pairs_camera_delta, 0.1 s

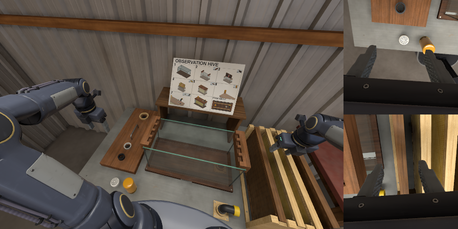R 481 161 583, 6 56 83, 97 16 -18, 54. L -347 64 628, -1 71 70, 97 17 -16, 74. Base. Camera 891, 0 -71 -70

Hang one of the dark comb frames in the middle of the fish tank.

R: position x=+0 y=+8 z=+7 rotation rx=+0.4 ry=-0.4 rz=+0.4 | L: position x=+0 y=+0 z=-1 | base forward=+0 left=+0 turn_left=+0.0
